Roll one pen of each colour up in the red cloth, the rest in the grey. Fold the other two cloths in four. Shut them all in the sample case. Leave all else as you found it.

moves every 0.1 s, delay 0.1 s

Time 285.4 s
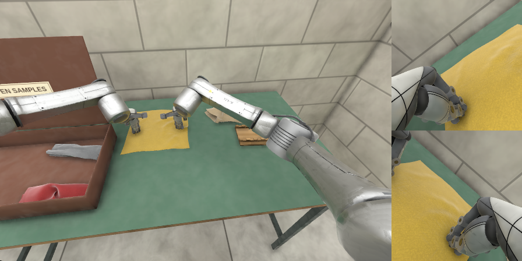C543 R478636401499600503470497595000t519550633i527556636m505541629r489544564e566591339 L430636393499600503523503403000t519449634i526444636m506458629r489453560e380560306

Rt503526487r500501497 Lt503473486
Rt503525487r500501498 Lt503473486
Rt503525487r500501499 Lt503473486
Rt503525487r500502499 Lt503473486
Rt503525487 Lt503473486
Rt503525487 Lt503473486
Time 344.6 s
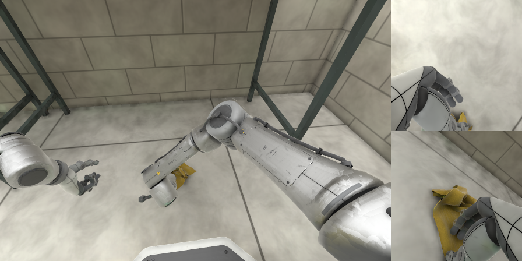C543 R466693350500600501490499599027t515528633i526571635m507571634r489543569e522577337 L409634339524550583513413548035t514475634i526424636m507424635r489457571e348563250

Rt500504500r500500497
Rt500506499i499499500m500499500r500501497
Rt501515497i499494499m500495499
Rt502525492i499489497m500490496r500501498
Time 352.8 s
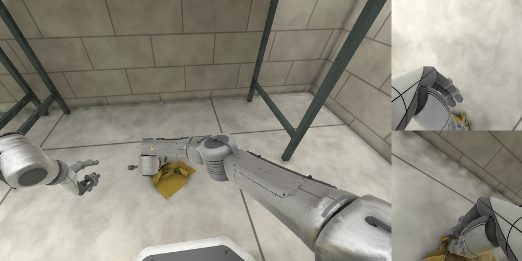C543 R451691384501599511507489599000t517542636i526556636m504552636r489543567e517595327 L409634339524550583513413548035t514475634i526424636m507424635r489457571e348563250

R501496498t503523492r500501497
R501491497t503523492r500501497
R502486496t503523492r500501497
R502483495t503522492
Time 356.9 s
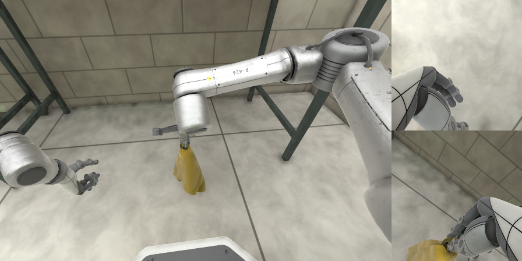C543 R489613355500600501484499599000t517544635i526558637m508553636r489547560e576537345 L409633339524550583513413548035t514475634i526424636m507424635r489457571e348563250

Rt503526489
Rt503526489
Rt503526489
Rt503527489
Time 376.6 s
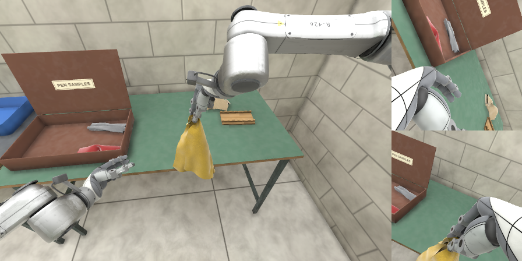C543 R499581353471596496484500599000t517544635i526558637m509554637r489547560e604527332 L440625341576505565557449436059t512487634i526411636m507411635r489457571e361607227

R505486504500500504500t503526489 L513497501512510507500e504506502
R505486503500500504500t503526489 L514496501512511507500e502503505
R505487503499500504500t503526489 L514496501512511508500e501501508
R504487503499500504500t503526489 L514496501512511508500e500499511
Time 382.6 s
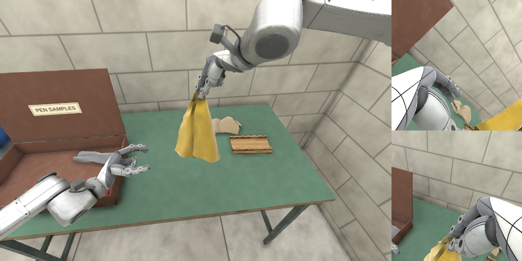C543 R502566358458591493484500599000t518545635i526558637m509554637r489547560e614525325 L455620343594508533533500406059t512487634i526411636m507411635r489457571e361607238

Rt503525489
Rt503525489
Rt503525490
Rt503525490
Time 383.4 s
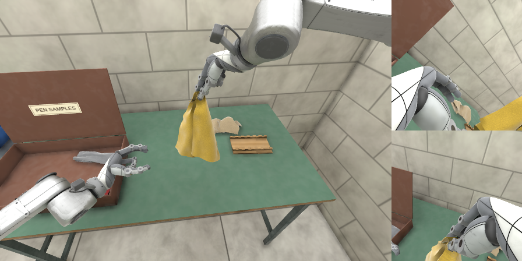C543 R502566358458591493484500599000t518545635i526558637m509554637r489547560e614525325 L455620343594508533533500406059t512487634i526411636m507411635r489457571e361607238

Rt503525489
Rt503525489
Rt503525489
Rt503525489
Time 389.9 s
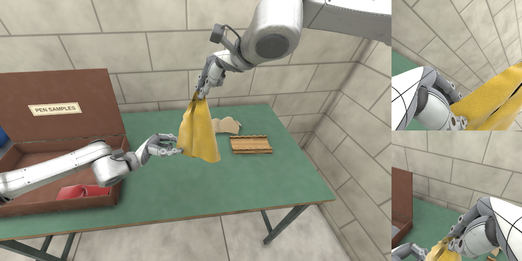C543 R502566358458591493484500599000t518545635i526558637m509554637r489547560e614525325 L485615353600509502502500400011t516465634i526439636m507437635r489457571e367592279

Rt503525489 Lt501496500i500506500m500505500
Rt503525490 Lt501496500i499506499m500505500
Rt503525490 Lt501496500i499506499m500505500
Rt503525489 Lt501496500m500505500
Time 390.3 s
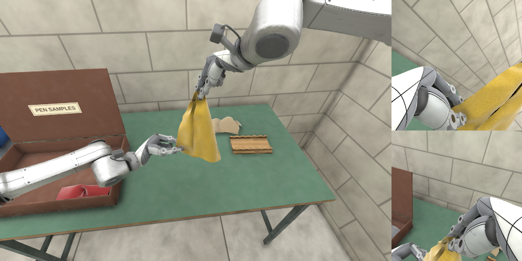C543 R502566358458591493484500599000t518545635i526558637m509554637r489547560e614525325 L485615353600509502502500400000t517460634i526446635m507443635r489457571e367592279

Rt503525489 Lt501495500m500505500
Rt503525489 Lt501494500
Rt503525489 Lt501496499i499501499m499502499
Rt503525489 Lt501490497i498505498m499506497r500500499
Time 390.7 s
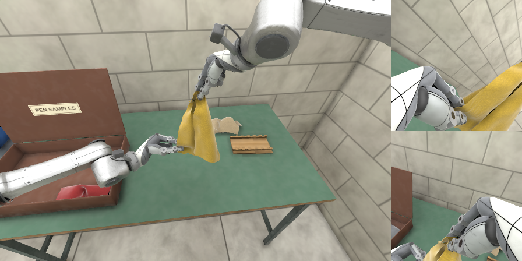C543 R502566357458591493484500599000t518545635i526558637m509554637r489547560e614525325 L485615353600509501502500400000t517460636i526446636m508446637r489457571e367592279

Rt503525489 Lt502482494i497509497m498510495r500500497
Rt503525489 Lt503476491i497512496m498512494
Rt503525489 Lt503476491r500500497
Rt503525489 Lt503477491r500500497
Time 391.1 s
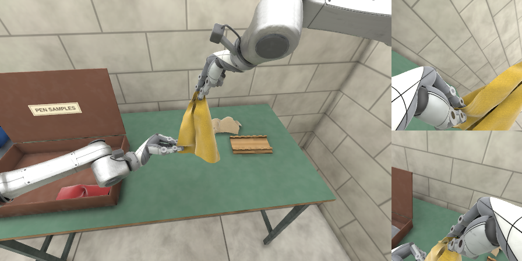C543 R502566357458591493484500599000t518545635i526558637m509554637r489547560e614525325 L485615353600509501501500400000t517458635i527447635m504451635r489457569e367592279

Rt503525489 Lt502478492r500500497
Rt503525489 Lt502478491r500500497
Rt503525489 Lt502478491r500499497
Rt503525490 Lt502479491r500499497
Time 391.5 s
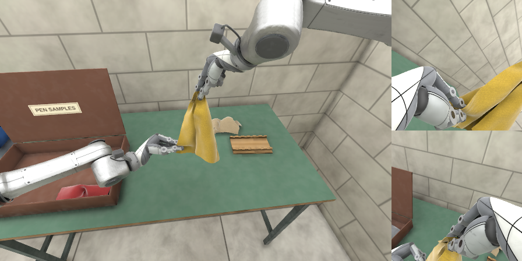C543 R502566358458591493484500599000t518545635i526558637m509554637r489547560e614525325 L485615353600509501501500400000t517457635i527448635m503451634r489457565e367592279

Rt503525490 Lt502479492r500499497
Rt503525489 Lt502479492
Rt503525489 Lt502479492r500499498
Rt503525489 Lt502479492
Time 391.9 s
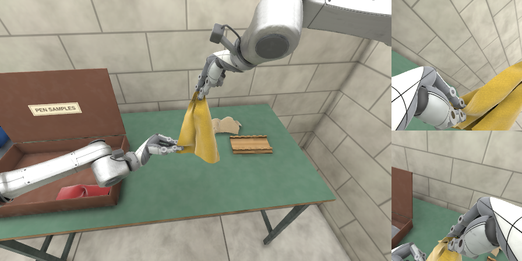C543 R502566358458591493484500599000t518545635i526558637m509554637r489547560e614525325 L485615353600509501501500400000t517457635i527448635m503452634r489455562e367592279

Rt503525489 Lt502479491r500498499
Rt503525489 Lt502479491
Rt503525489 Lt502479492
Rt503525489 Lt502479492
Rt503525489 Lt502479492
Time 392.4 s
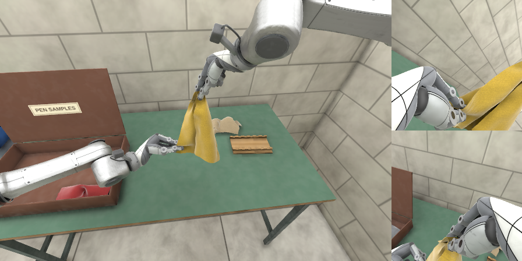C543 R502566357458591493484500599000t518545635i526558637m509554637r489547560e614525325 L485615353600509501501500400000t517457635i527449635m503452634r489453560e367592279

Rt503525489 Lt502479492
Rt503525489 Lt502479492
Rt503525489 Lt502479492
R503503499500500502500t503525489 L497498499500500502500t502479492
R508508499500501504500t503525490 L491493498500499506500t502479492
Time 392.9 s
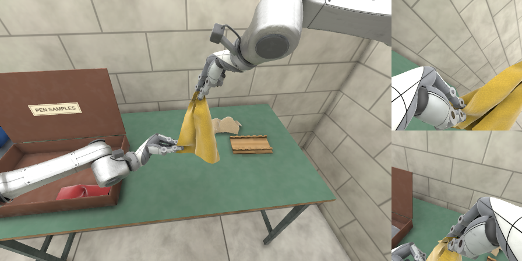C543 R502566357458591493484500599000t518545635i526558637m509554637r489547560e614525325 L485615353600509501501500400000t517457635i527448635m503452634r489453560e367592279

R514513499499501507500t503525490 L484487497500499511500t502479492
R518517499499501510500t503525489 L480483496500499514500t502479492
R519520500499501512500t503525489 L479480496500499515500t502479492
R518522500499502512500t503525489 L479480496500499516500t502479492
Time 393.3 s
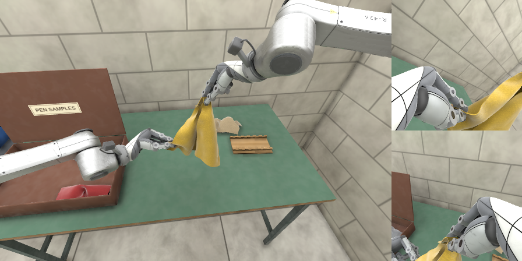C543 R508571358448585493486500599000t518545635i526558637m509554637r489547560e622530320 L477610352597525503503500400000t517457635i527448635m503452634r489453560e362580278

R514523499499502511500t503525489 L481478497500499516500t502479492
R511525499499501511500t503525489 L484477497500498517500t502479492
R508527499499501511500t503525489 L487475497500498517500t502479492
R507527500499501511500t503525490 L489474497499499516500t502480492
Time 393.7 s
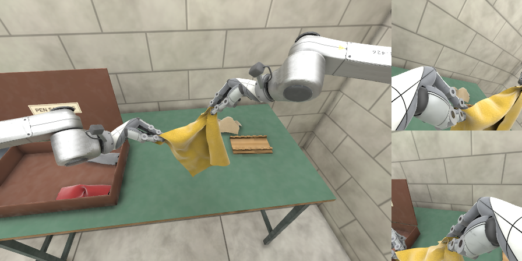C543 R513581358434575492488500599000t518545635i526558637m509554637r489547560e631537313 L469601351588547506507500400000t517456635i527448635m503452634r489453560e358556278

R504527500499501511500t503525490 L491474497499499516500t502480492
R501527499499502511500t503525490 L494474497499499516500t502480492
R496527497499502511500t503525489 L498474498499499516500t502480492e512453503
R493526497499501510500t503525489 L502473499499499517500t502480492
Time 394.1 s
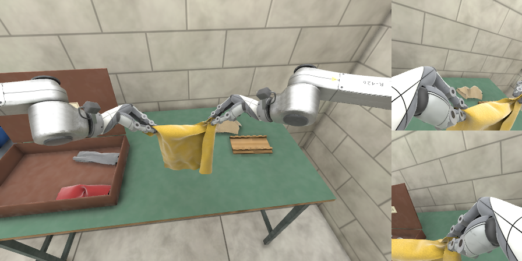C543 R513592359423563492490500599000t518545635i526559637m509555637r489547560e635546309 L465591350575566507509500400000t517456634i528448635m503452634r489453560e359533278

R492525498500501510500t503525489 L504473499499499517500t502480492
R491525498500501510500t503525490 L505475499499499516500t502480492
R488524497499501510500t503525490 L508476499499499516500t502480492
R485522497499502510500t503525490e494543500 L511477500498498516500t502480492
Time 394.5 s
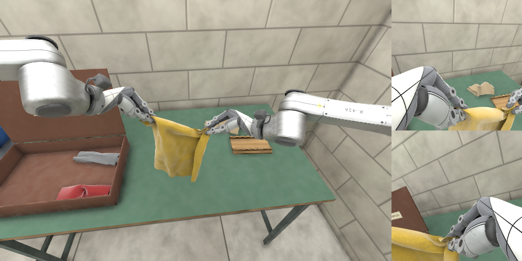C543 R509602358415551492490500600000t518545635i526559637m509555637r489547560e635560309 L465580350557582507511500401000t517456634i528448635m503452634r489453560e365518280

R483520497500502509500t503525490 L514479501498498516500t502480492
R481518496500501509500t503525490 L516481501499499516500t502480492
R482516496500501509500t503525490 L516483500499499515500t502480492e533472517
R484513497500502508500t503525490e488547491 L515485500499499513500t502480492
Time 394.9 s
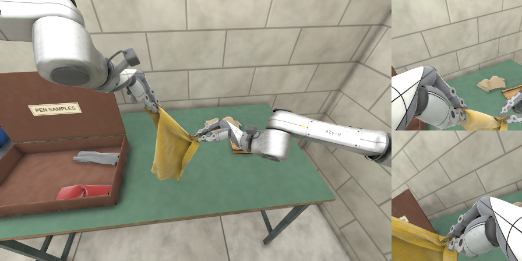C543 R501609357408539492492500600000t518545635i526559637m509555637r489547560e632578309 L470572351536593505513500401000t517456634i528447635m503452634r489453560e376507287

R488510497500501506500t503525490e489540490 L512489500499499511500t502480492
R491509497500501504500t503525489e491531491 L508492500499499508500t502480492
R494506498t503525489m496485491e494519494 L504495500t502480492
Rt503525489 L501498499500500501500t502480492
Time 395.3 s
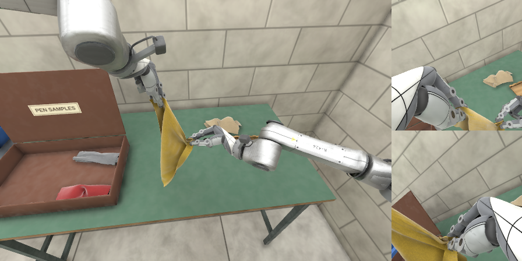C543 R496613356405531494493500600000t518546635i526559637m509555637r489547560e627594305 L474568351523597503515500401000t518456634i528447635m503452634r489453560e387498293

R499501499500500501500t503525489 L500500498t502480492
Rt503525490i496483494 L500500498t502480492
R500501499500500500500t503525490 Lt502480492
Rt503525490 Lt502480492
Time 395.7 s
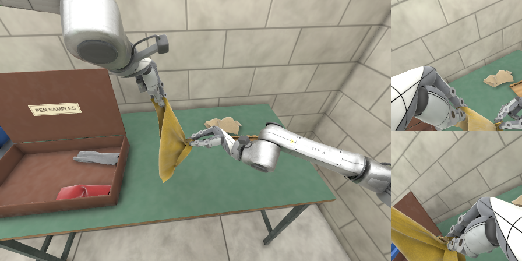C543 R496613356405530494493500600000t518545635i527558637m509555637r489547560e627597304 L475567351522597503515500401000t518456634i528447635m503452634r489453560e388498293

Rt503525489 Lt502480492
Rt503525489 Lt502480492
Rt503525489 Lt502480492
Rt503525489 Lt502480492
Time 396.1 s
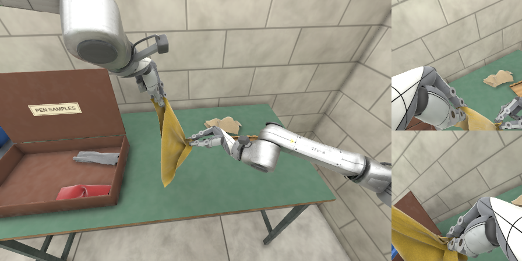C543 R496613356405531494494500600000t518545635i528558637m509555637r489547560e627597305 L475567351523597503515500401000t518456634i528447635m503452634r489453560e388498293

Rt503525489 Lt502480492
Rt503525489 Lt502480492
Rt503525489 Lt502480492
Rt503526489 Lt502480492
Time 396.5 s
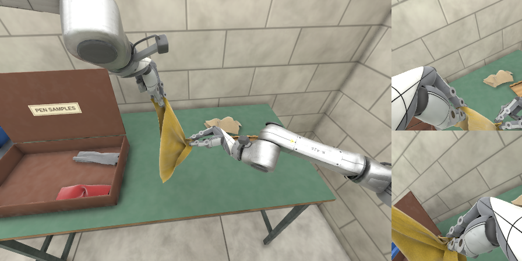C543 R496613356405531494494500600000t518545635i528557637m509555637r489547560e627597304 L475567351523597503515500401000t518456634i528447635m503452634r489453560e388498293

Rt503526490 Lt502480492
Rt503526489 Lt502480492
Rt503525489 Lt502480492
Rt503525489 Lt502480492
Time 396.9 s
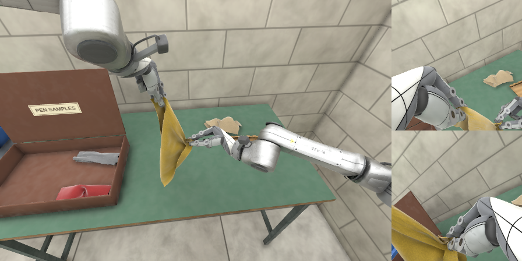C543 R496613356405531494494500600000t518546635i528558637m509555637r489547560e627597305 L475567351523597503515500401000t518456634i528447635m503452634r489453560e388498293

Rt503525489 Lt502480492
Rt503525489 Lt502480492
Rt503525489 Lt502480492
Rt503526489 Lt502480492
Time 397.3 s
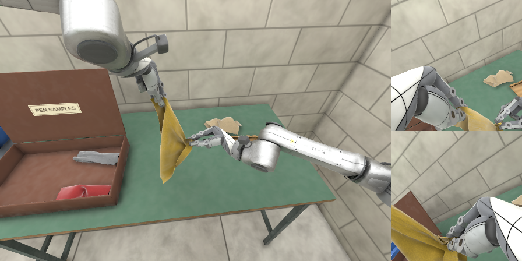C543 R496613356405531494494500600000t518545635i528558637m509555637r489547560e627597305 L475567351523597503515500401000t518456634i528447635m503452634r489453560e388498293

Rt503526489 Lt502480492
Rt503526489 Lt502480492
Rt503526489 Lt502480492
Rt503526489 Lt502480492
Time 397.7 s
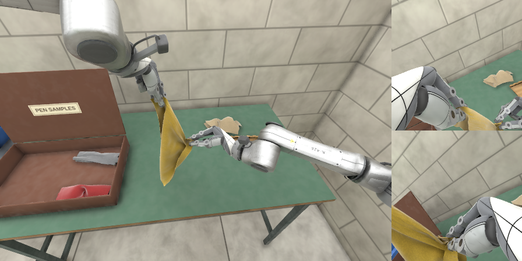C543 R496613356405531494494500600000t518545635i528558637m509555637r489547560e627597305 L475567351523597503515500401000t518456634i528447635m503452634r489453560e388498293

Rt503525489 Lt502480492
Rt502518493i496491497m497492494r500499501 Lt502480492
Rt498495499i499509501m499511499r500498505 Lt502480492
Rt496476500i499527500m500527499r500497510 Lt502480492
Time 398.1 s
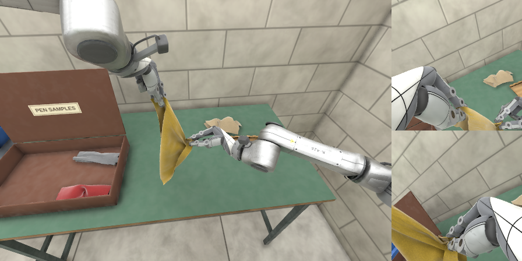C543 R496613356405531494494500600000t518546635i528559637m508556637r489546561e627597305 L475567351523597503515500401000t518456634i528447635m503452634r489453560e388498293

Rt495469500i500527499m499532500 Lt502480492
Rt495472499i499519498m499522499r500499506 Lt502480492
Rt498486499i498509498m499510499 Lt502480492
Lt502480492
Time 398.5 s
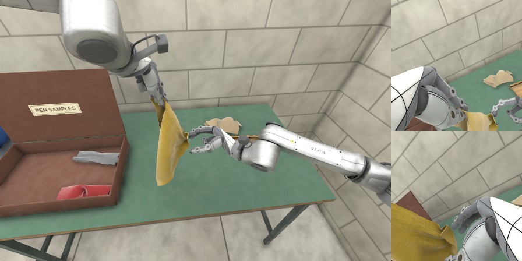C543 R496613356405531494494500600055t513515634i527585636m507588636r489543571e627597304 L475567351523597503515500401000t518456634i528447635m503452634r489453560e388498293

Rt500499500 Lt502480492
Ri500501500 Lt502480492
Lt502480492
Lt502480492
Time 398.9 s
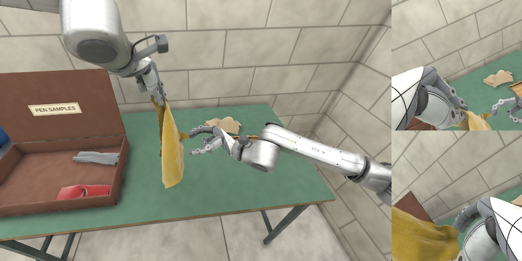C543 R496613356405531494493500600060t512513634i525589635m507589636r489543571e627597305 L475567351523597503515500401000t518456634i528447635m503452634r489453560e388498293

Lt502480492
Lt502480492
Lt502480492
R503501499 Lt502480492
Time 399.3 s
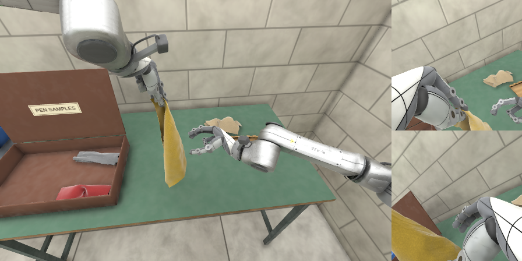C543 R496613356405531494493500600060t512513634i525589635m507589636r489543571e627597305 L475567351523597503515500401000t518456634i528447635m503452634r489453560e388498293

R508503500 Lt502480492
R511504500 Lt502480492
R512504500 Lt502480492
R512505500 Lt502480492
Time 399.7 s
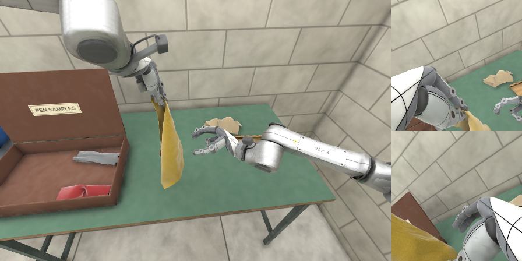C543 R499614356405531494493500600060t512513634i525589635m507589636r489543571e629595303 L475567351523597503515500401000t518456634i528447635m503452634r489453560e388498293

R511505501 Lt502480492
R511504500 Lt502480492
R511504500 Lt502480492
R512505500 Lt502480492
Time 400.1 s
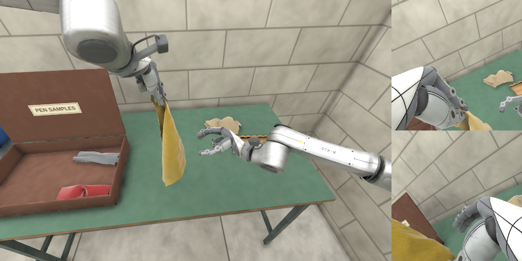C543 R504616357405531494494500600060t512513634i525589635m507589636r489543571e632591302 L475567351523597503515500401000t518456634i528447635m503452634r489453560e388498293

R512504500 Lt502480492
R511504500 Lt502480492
R511504501 Lt502480492
R508503500 Lt502480492
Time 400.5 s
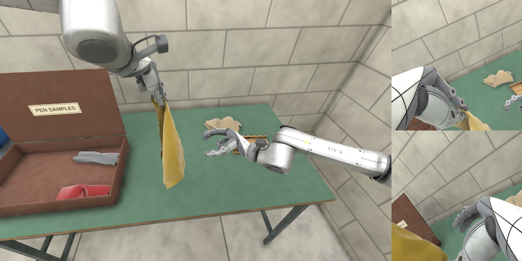C543 R509618358405531494494500600060t512513634i525589635m507589636r489543571e635588300 L475567351523597503515500401000t518456634i528447635m503452634r489453560e388498293

R503502499 Lt502480492
Lt502480492
Lt502480492
Lt502480492
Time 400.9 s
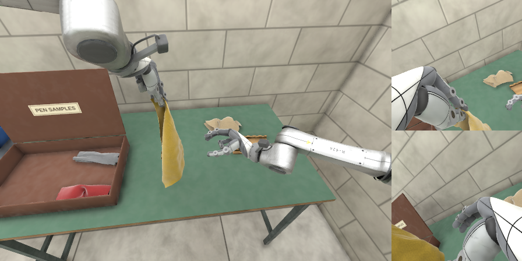C543 R511618358405531494493500600060t512513634i525589635m507589636r489543571e636586299 L475567351523597503515500401000t518456634i528447635m503452634r489453560e388498293

Lt502480492
Lt502480492
R499500499 Lt502480492
Lt502480492
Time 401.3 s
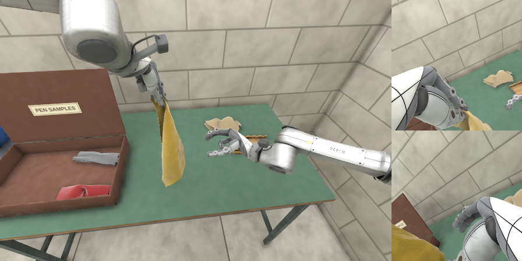C543 R511618358405531494493500600060t512513634i525589635m507589636r489543571e636586299 L475567351523597503515500401000t518456634i528447635m503452634r489453560e388498293

R499500499 Lt502480492
Lt502480492
Lt502480492
Lt502480492
R500500498 L499500499500499501500t502480492
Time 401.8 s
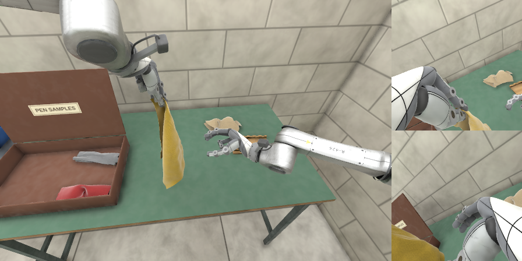C543 R511618358405531494494500600060t512513634i525589635m507589636r489543571e636586299 L475567351523597503515500401000t518456634i528447635m503452634r489453560e388498293

R503500497500502500500 L498500500500495500500t502480492
R506500495500505500500 L498500501500491500500t502480492
R509501493500507501500 L499500502500488500500t502480492
R511501493501508501500e502530470 L498499503500486500500t502480492
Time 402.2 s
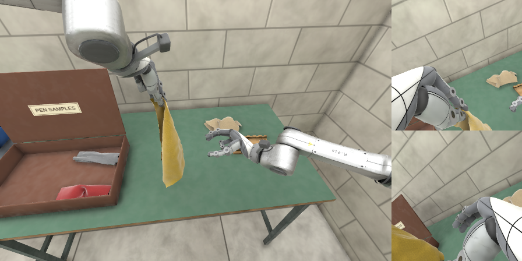C543 R512618357405531497497501600060t512513634i525589635m507589636r489543571e637589296 L474567352522597505522500402000t518456634i528447635m503452634r489453560e390497293

R512501493501508501500e500531468 L497500503500485500500t502480492
R512500493500508501500e498530468 L497500503500485501500t502480492
R511500493500508501500e496528468 L497500503501485501500t502480492
R510501492500508500500e494528469 L497500503501485501500t502480492
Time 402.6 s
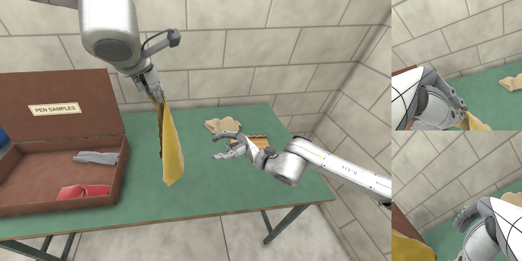C543 R517618356405530508508500600060t512513634i525589635m507589636r489543571e637601283 L473567354521597509542499409000t517456634i528447635m503452634r489453560e395494296

R508501492500508500500e491529470 L497500503500484500500t502480492
R506501492501508501500e487531470 L497500503500484500500t502480492
R503500492501508501500e483532471 L497499503500485500500t502480492
R501501491500509501500e479533472 L497499503500485501500t502480492
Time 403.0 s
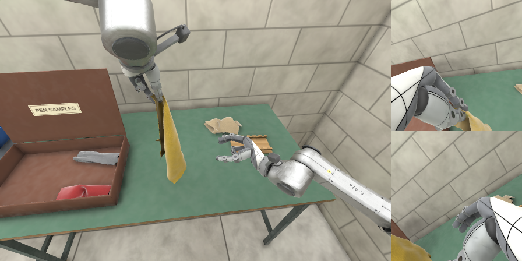C543 R521618353406529519520500598060t512513634i525589635m507589636r489543571e634613270 L472567356518597514561500421000t517456634i528447635m503452634r489453560e401492299

R499501490500509501500e476533472 L497500503500485501500t502480492
R499501490501508501500e473532472 L497500504500485500500t502480492
R498501490501508501500e471530473 L497500504500485500500t502480492
R498501490500508500500e469528473 L497500503500485500500t502480492
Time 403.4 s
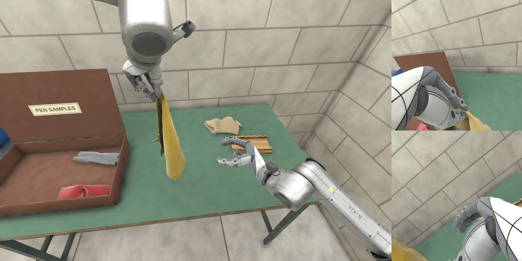C543 R522618350409528530532500595060t512513634i525589635m507589636r489543571e625626258 L470566358514597517577500436000t517456634i528447635m503452634r489453560e407491301

R498500490500508500500e467526473 L498500503500485500500t502480492
R498500491501508501500e465524473 L498499503500485500500t502480492
R497501491501508501500e460524471 L497500503500485501500t502480492
R498500490501508501500e453523468 L497500504500485501500t502480492
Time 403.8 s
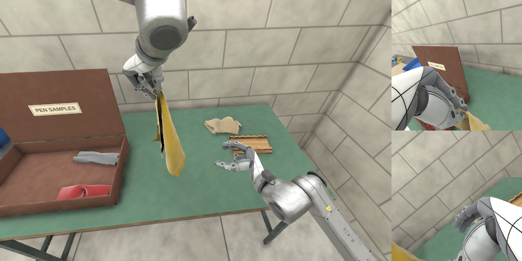C543 R522618347413527541543500591060t512513634i525589635m507589636r489543571e612637246 L469566360510597520589499455000t517456634i528447635m503452634r489453560e413491304

R498500490500508501500e443523464 L497500504501485500500t502480492
R498501491500508501500e437519463 L498500503501485500500t502480492
R498501492500507500500e440513467 L497500502500487500500t502480492
R499500493501506500500e449507473 L498500502500489500500t502480492
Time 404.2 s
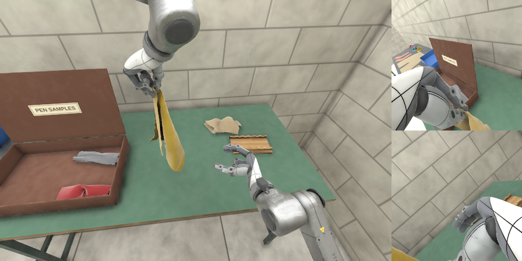C543 R521618344418526551553501585060t512513634i525589635m507589636r489543571e590646231 L468566362505597522597500476000t518456634i528447635m503452634r489453560e419491307

R499500494501505500500e461503480 L499500502500492500500t502480492
R499501496500504500500e474501487 L499500501500495500500t502480492
Re487500494 Lt502480492
Lt502480492
